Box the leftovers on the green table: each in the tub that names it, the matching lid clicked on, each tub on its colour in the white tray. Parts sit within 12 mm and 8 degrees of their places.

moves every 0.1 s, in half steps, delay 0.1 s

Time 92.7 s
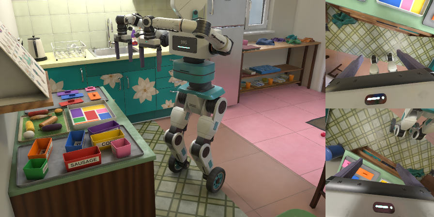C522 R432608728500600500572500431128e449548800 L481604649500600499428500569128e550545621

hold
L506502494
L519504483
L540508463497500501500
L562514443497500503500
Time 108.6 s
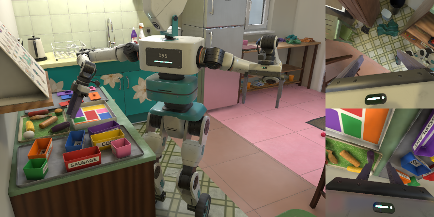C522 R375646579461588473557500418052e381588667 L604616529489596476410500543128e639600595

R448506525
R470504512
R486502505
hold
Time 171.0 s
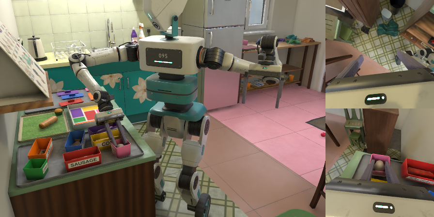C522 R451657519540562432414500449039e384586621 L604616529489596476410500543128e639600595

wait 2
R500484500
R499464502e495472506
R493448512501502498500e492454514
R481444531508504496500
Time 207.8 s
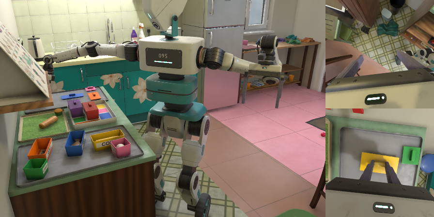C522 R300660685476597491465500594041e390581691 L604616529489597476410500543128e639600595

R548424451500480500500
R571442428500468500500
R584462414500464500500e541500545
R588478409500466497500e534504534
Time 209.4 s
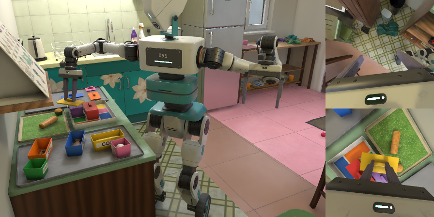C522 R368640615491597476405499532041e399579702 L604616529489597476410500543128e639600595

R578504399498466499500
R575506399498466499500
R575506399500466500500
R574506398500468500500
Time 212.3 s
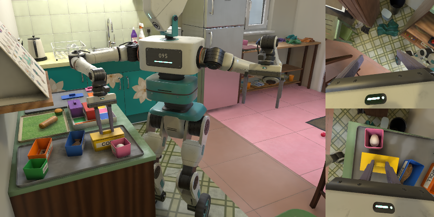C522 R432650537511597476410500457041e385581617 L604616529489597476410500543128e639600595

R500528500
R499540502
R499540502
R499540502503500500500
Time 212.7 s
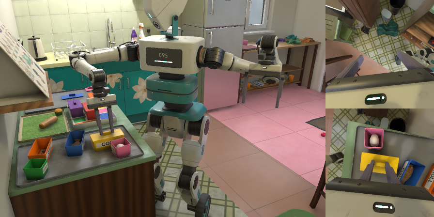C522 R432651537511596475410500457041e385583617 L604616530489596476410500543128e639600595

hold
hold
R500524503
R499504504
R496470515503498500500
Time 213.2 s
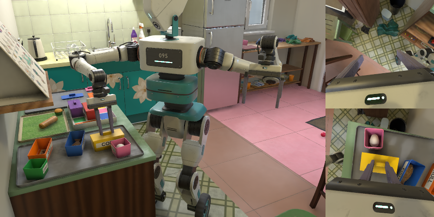C522 R432651537512596475410500457041e385583617 L604616530489596476410500543128e639600595

R490434533503494500500e487464523
R480416555500490500500
R469426580500488500500
R456444593500488500500
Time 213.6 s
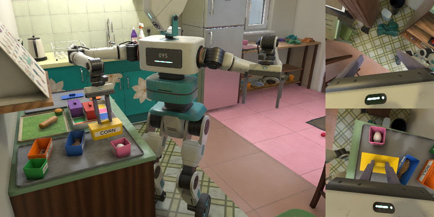C522 R429638546513596477412500453041e382577624 L604616529489596476410500543128e639600595

R447460598500486500500
R439476599502484501500
R433484597502486501500
R430490597502486501500
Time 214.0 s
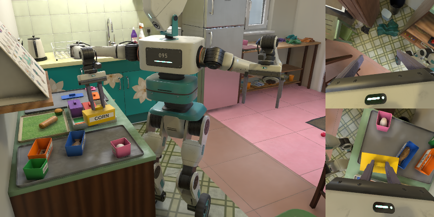C522 R417631567515596478417500444041e378575647 L604616529489597476410500543128e639600595

R431492599500486500500
R433490600500486500500
R431490599502486501500
R433492597502486501500
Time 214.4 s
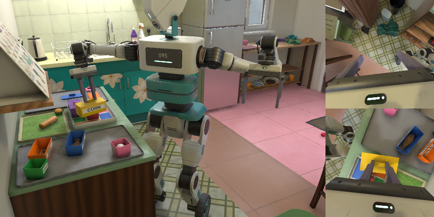C522 R402628589517596479424500435041e382577674 L604616529489596476410500543128e639600595

R436496592502486501500e537510577
R450502575502490501500e530512556
R462504552e523508536
R479502527e512502517
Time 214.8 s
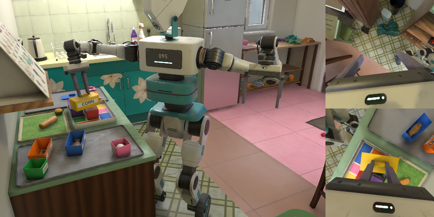C522 R390628607518596481430500429041e390579691 L604616530489597476410500543128e639601595

Re502500504
R500500500
hold
B500500499
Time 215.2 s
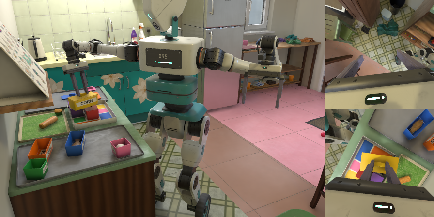C522 R388628609518597482430500429041e392579693 L604616529489597476410500543128e639601595

B500500491
B500500476
R499500502 L498500499 B500500460
B500500447
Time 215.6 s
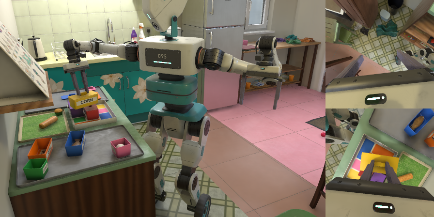C522 R387628615517597481426500433041e394579697 L599616525488596477412500547128e638601591

R501500503 L498500499 B500500437
B500500433
B500500434
R500498500 B500500439
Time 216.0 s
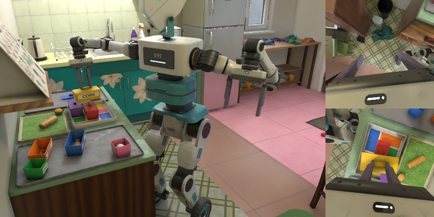C522 R386629640513597478415500448041e407579719 L576616511484597480422500563128e628600569

R500498500501500498500 B500500449
B500500463
L502500501 B500500479
R501498498
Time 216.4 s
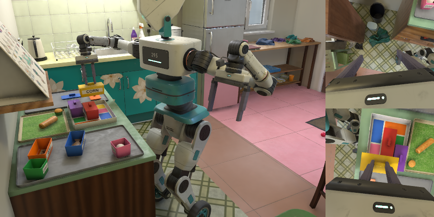C522 R388629658511597476408500460041e422579734 L558616504481597482432500573128e616600552

R501498496 L504500501
L502500501
hold
hold
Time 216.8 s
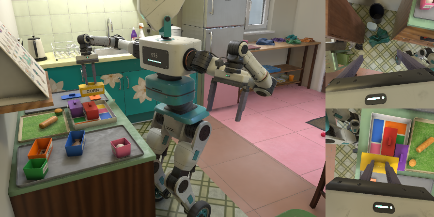C522 R388628658511597476408500461041e422579735 L558616504481597482432500574128e615601551

R499512498
R497528495498498499500
R497540495
R499548498
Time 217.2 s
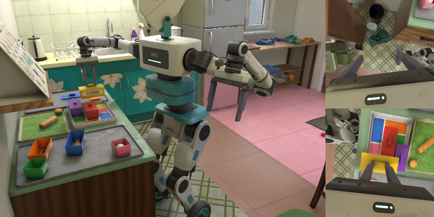C522 R388633658511596476408500460041e422579735 L558616504481597482432500574128e615601551

R501552498
R501554498
R500554500
R499550502
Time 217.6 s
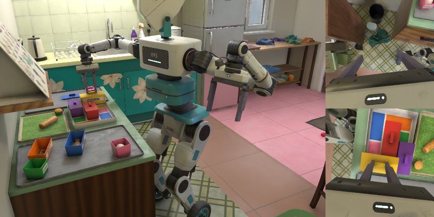C522 R388645657511596476408501460041e423578735 L558616504481597482432500574128e615601551

R500538500
R500522500
R500510500
hold
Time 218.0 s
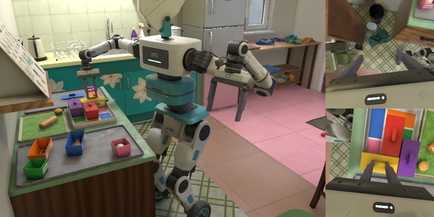C522 R388651657511596475408500460041e423578735 L558616504481596482432500574128e615601551

hold
R500508500502500501512
hold
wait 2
R500504500
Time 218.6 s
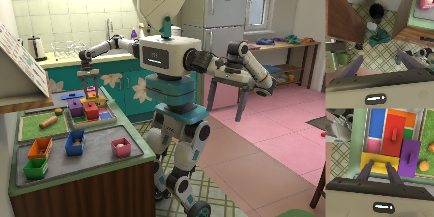C522 R388652657511596476408500460052e423578735 L558616504481596482432500574128e615601551

hold
R500494500
R500478500
R495464517502510501500
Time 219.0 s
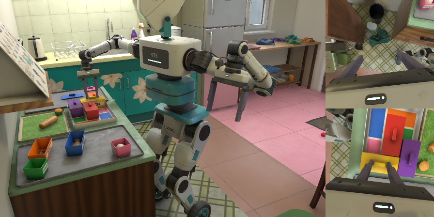C522 R388651657511596476408500460053e423578735 L558616504481597482432500574128e615601551

R486462550504528499500e533504522
R477474583507544498500e552504529
R470492606509554498500e564500532
R469502618508560500475e569496530
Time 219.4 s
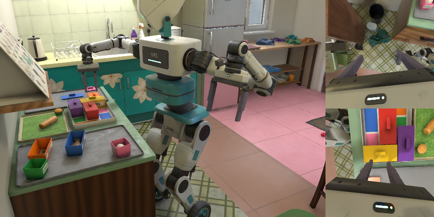C522 R384644670506597477401502483053e430578739 L558616504481596482432500574128e615601551

R468506620508564502500e568492525
R468504620506564502500e564494522
R468504620503564503500e558498516
R468506620503566503500e549496512
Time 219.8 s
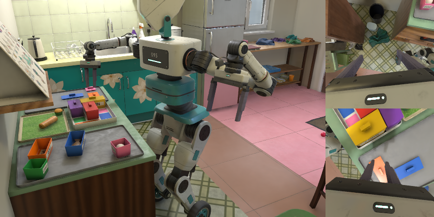C522 R377645696495598481405501531030e444577745 L558616504481596482432500574128e615601551

R468506620501566502500e539500509
R466504619499564504500
R466506621498564506500
R469506618498562508500e516506502
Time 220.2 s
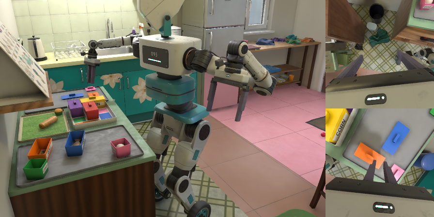C522 R370646723485598486431500573028e453577747 L558616504481596482432500574128e615600552

R472504608496556507500
R478502587496542505500
R484502558499522504500
R492502529501508502500
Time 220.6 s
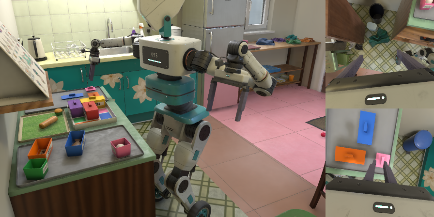C522 R365647744476597490462501593028e456578747 L558616504481596482432500574128e615600551

R497500510502502501500
R499500502
hold
hold
hold
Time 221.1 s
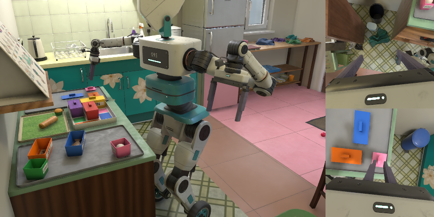C522 R364647747476597491464500593028e455578747 L558616504481597482432500574128e615600551

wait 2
R496514499
R492528498
R491536495
R491538495e490514497
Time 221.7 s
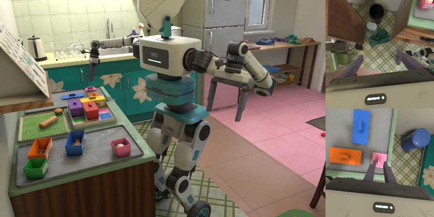C522 R363650746476597491464500593028e454578747 L558616504481597482432500574128e615600551

R493544496e492518498
R494548498e492516498
R496540499
R498526499
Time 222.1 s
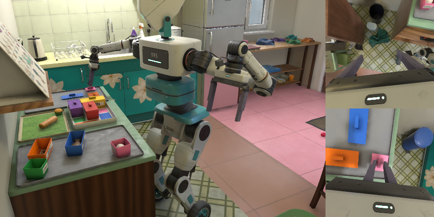C522 R362660746476597491464500593028e452582747 L558616504481597482432500574128e615601551

R500514500
hold
hold
R500498500500500500472
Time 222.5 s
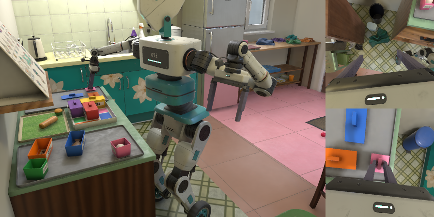C522 R361664746476597491464500593028e451582747 L558616504481596482432500574128e615601551

hold
R500500500
hold
hold
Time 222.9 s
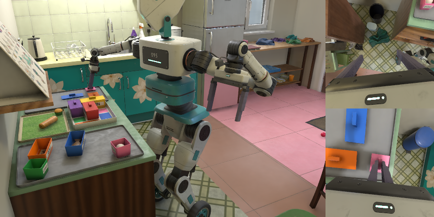C522 R361663746476597491464500593013e451582747 L558616504481596482432500574128e615601551

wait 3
R500484500
R501462496
R505432483500496500500
R511414461500490500500e517484505
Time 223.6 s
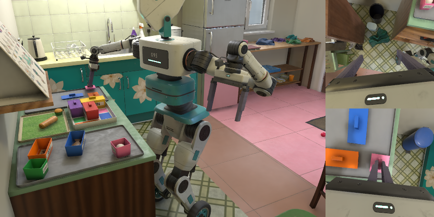C522 R362658745476597491464500593013e452581747 L558616504481597482432500574128e615601551

R522422429500480500500
R531444398498470499500
R535466381499468498500e512490501
R537478377499468498500e502498501
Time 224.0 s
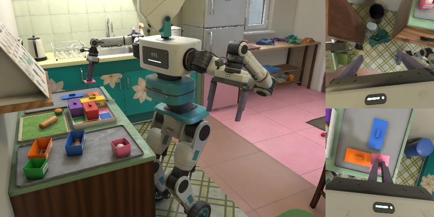C522 R367643728477597487448499586013e456577747 L558616504481596482432500574128e615600551

R537486375498470499500e494498498
R536492373498472499500e482498497
R536496373498472499500e470504496
R534496372498472499500e457500492
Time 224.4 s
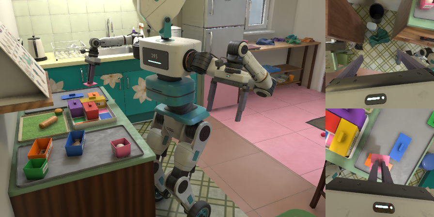C522 R375640701481597483431499572013e455576747 L558616504481597482432500574128e615601551

R536498373498472499500e447500489
R537498375498470499500e440502485
R537496377498470499500e427502478
R539500376499472498500e414504467
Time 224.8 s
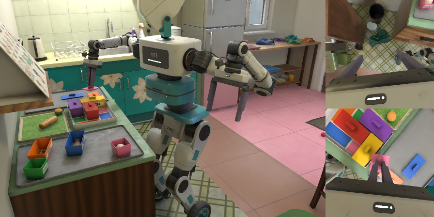C522 R383639673485597479417499556013e444576745 L558616504481596482432500574128e615600551

R541500376498472499500e408506458
R544500379498470499500e405510446
R546500380498472499500
R548502381498472499500
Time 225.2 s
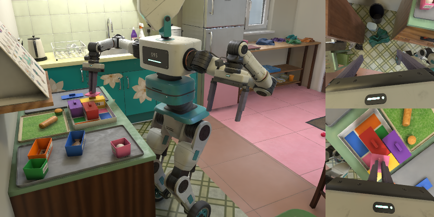C522 R392639646491597477407500536013e423578736 L558616504481597482432500574128e615600551

R550502381498472499500
R554502382498472499500
R556504383498472499500
R558504383498472499500
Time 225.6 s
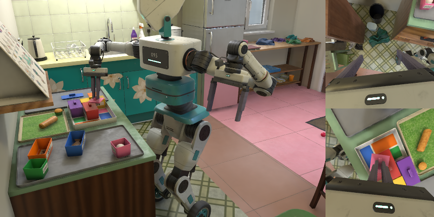C522 R403640620496597475401500516013e402580715 L558616504481597482432500574128e615600551

R561504386498472499500e446502368
R561504386500472500500e458504368
R561504386498472501500e474506364 Le500500500
R565506387498472499500e488508366
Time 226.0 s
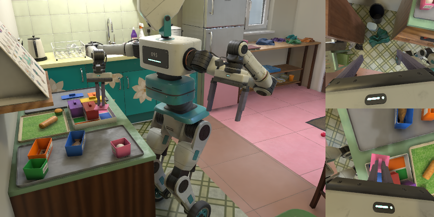C522 R416641595502597475400500495013e389581686 L558616504481596482432500574128e615600552

R564506389498472499500e502506368
R564504389498472499500e513504373 Le499502498
R564508389498472499500e524506376
R562506389498472499500e533502383
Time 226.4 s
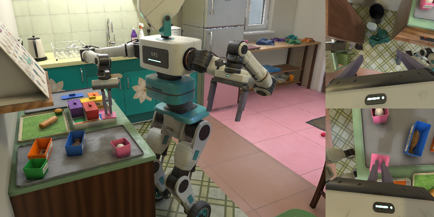C522 R430642571507597476403500474013e389582656 L558616504481597482432500574128e615600552

R564506389498472501500e545502386
R564506391498474501500
R559504394496478499500
R551508406498484499500
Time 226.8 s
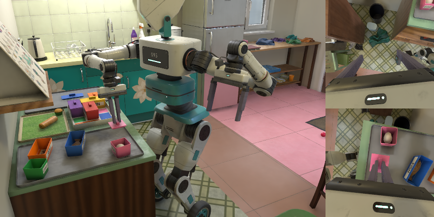C522 R445644547511597478411500455013e399583630 L558616504481597482432500574128e615600551

R536506431498490501500
R522502458
R507500481
R499500496498500499500
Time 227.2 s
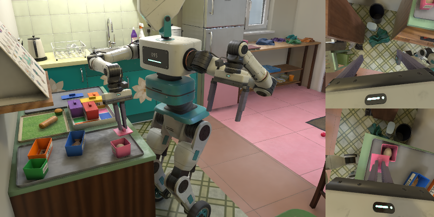C522 R452645534513597478414500450013e410583616 L558616504481597482432500574128e615600551

hold
hold
hold
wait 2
R498502485
